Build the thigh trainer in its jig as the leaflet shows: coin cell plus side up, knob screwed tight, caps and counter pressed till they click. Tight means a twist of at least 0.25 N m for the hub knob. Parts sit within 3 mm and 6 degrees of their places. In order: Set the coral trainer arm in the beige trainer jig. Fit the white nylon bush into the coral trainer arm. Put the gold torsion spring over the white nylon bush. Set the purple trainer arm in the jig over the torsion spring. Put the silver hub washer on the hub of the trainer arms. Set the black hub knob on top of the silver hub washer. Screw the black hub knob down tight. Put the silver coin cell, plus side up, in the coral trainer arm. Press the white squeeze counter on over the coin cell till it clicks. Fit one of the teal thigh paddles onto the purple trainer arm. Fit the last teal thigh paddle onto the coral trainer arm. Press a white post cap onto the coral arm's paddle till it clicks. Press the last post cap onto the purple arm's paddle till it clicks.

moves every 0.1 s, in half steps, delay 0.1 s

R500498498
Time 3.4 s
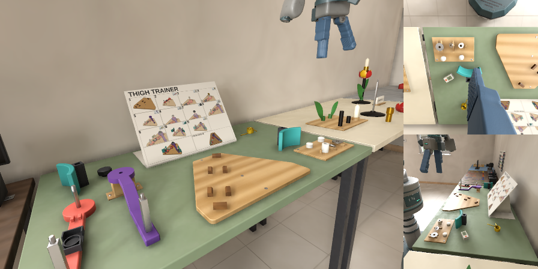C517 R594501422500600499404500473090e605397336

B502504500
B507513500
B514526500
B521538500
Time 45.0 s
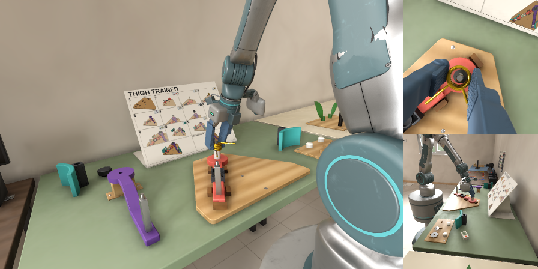C517 R511566418480593530584501554034e543440333

hold
R500500500
R500502500
R500504498
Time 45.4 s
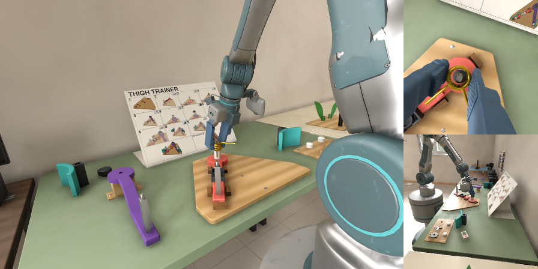C517 R511566419481594529584501554034e543440334

R500504498
hold
hold
hold
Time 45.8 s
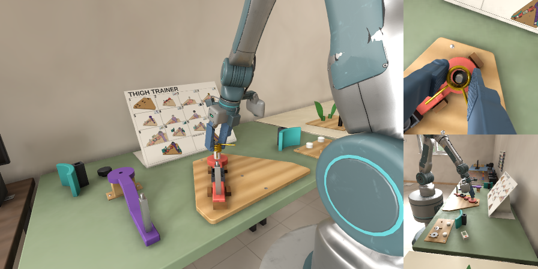C517 R511567419481594529584501554034e543440335

R502512498
R502530498
R502534498
R500524498
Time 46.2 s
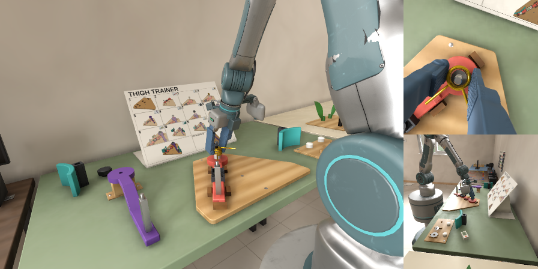C517 R511572419481594529584501554034e542441337

R501510496
hold
hold
hold
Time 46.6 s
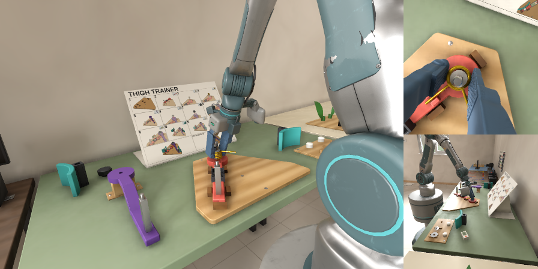C517 R511573419480594530584501554034e541442339

R500502498498500500511
hold
hold
hold
hold
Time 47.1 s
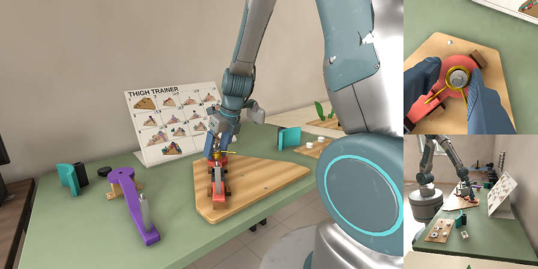C517 R511574419481594529584501554045e541442340

hold
R504496501
R506490501
R504466501
R500436498502498498500
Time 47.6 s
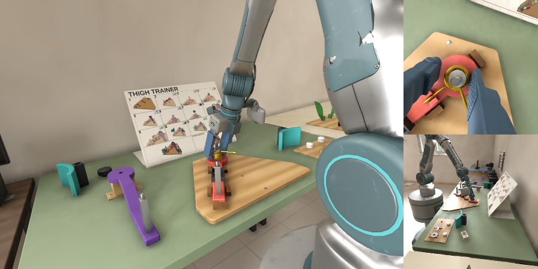C517 R511573419481594529584501554045e542442339

R495410495502494498500
R488404489503484494503
R463432479511458488500
R438468463518430479503
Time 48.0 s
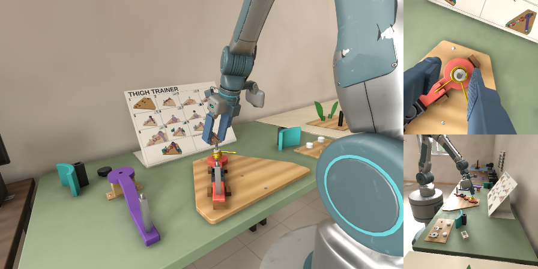C517 R510558418481594529581499558045e544438328

R423490454521414474500
R424494452520412471500
R424496450520412473500
R424496450519412475500
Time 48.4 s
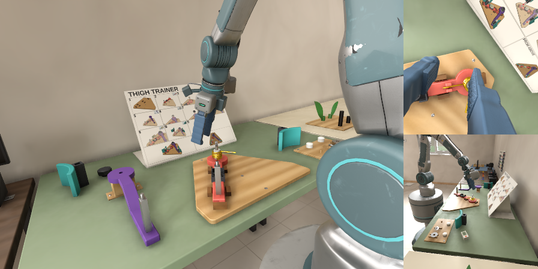C517 R496553410480593531536477591048e543436321

R425496446519412475500
R425498446520414473500
R427500445518414473500
R427500445516414472500
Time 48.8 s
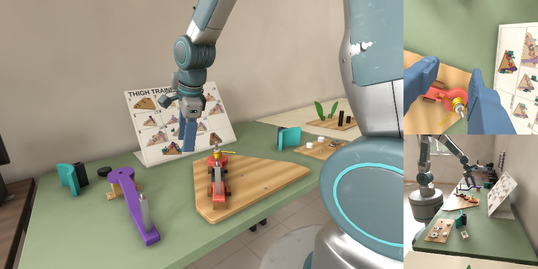C517 R481553399479592532470463588048e540436318

R430500443516412472500
R430500441518412473500
R430502441516412472500
R432504440514414472500
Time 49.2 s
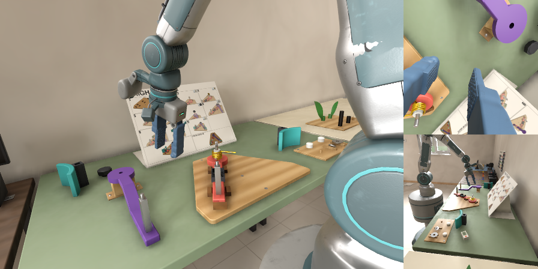C517 R466553388479593530418467546048e536437317

R434506440514414472500
R436506441514414472500
R440510443512416472500
R447516449511426476500
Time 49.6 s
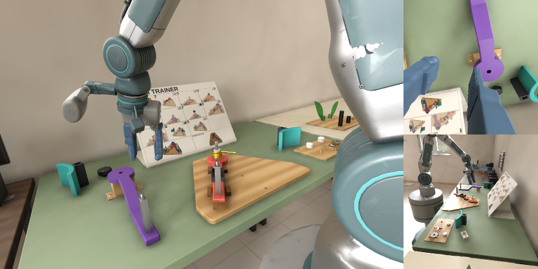C517 R451555376481594528402485483048e529438316

R466526465507450483500
R483530480502474492500
R495522493498490498500
hold
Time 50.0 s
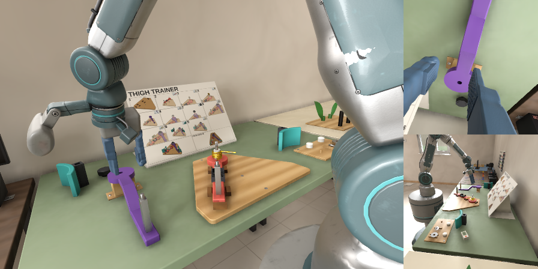C517 R443560368484595526415500447048e521440317

hold
hold
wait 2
R504498499
hold
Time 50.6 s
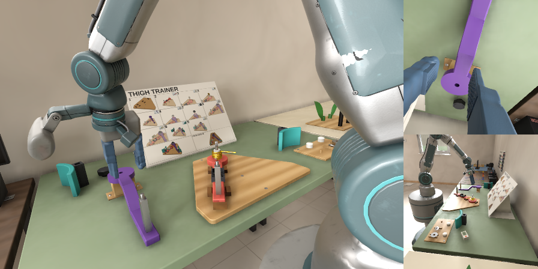C517 R443561368483595525416500446048e520441318

hold
hold
R500512498502500500491
R498526498
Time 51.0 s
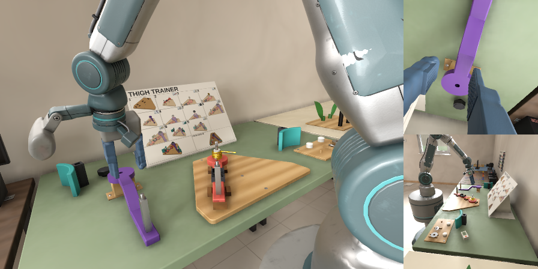C517 R443561368483595526416500446048e521441318

R499536496
R500534498
R502530498
R502520498
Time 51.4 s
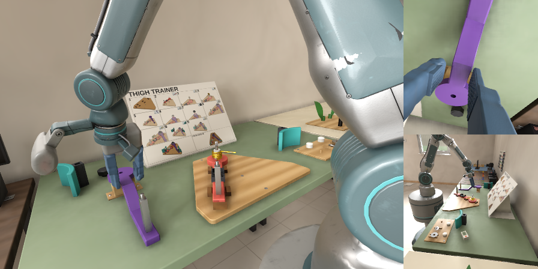C517 R443569368484595526416500446039e516442319

R504510499
R506502501
hold
hold
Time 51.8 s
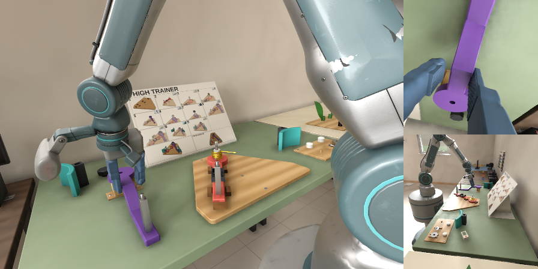C517 R443572368483595526416500446039e515443320

hold
R502498498500500500461
hold
hold
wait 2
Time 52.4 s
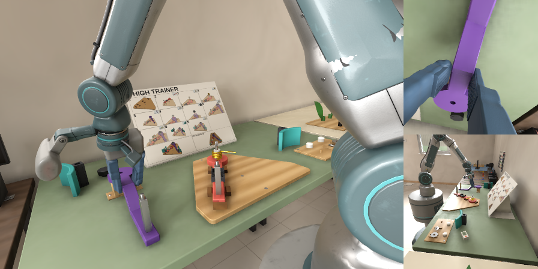C517 R443572368483595526416500446029e515443320

hold
hold
hold
R502466498
R504432501
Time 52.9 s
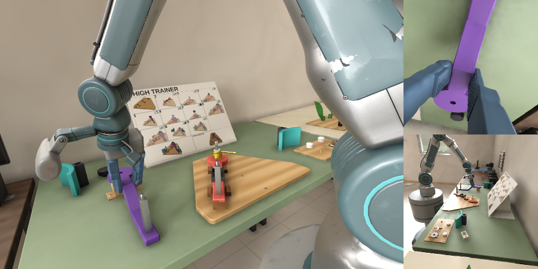C517 R443571368484595526416500446029e515443320

R516400511498494500500
R531392527498490498500
R550400545497482495500
R568420558497478493500
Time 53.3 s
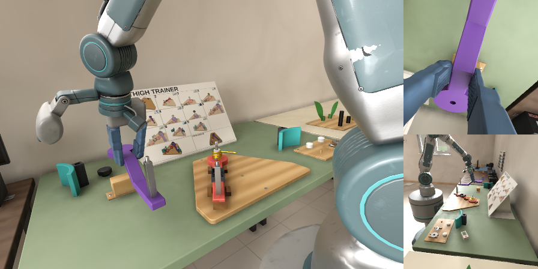C517 R448552372483595524419500441029e526439316

R585442568495476495500
R595458568497476495500
R603472565499476496500
R608482562498476498500
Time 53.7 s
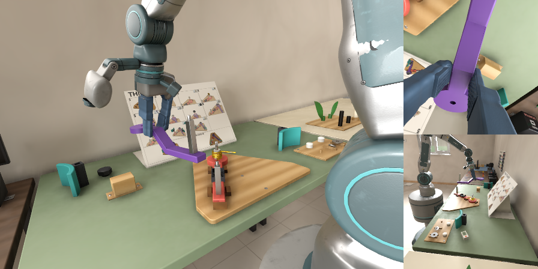C517 R465541386481597518431500427029e537436315

R613490557498478498500
R614496553500480498500
R617502546502480500500
R619506540502480500500
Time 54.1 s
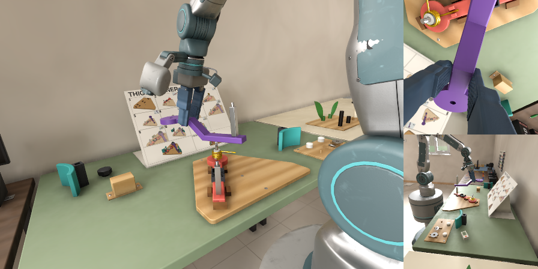C517 R487540397478597513444499417029e544435315

R620514534504480501500
R619526527504482501500
R608546519506484501500
R589564511506486501500
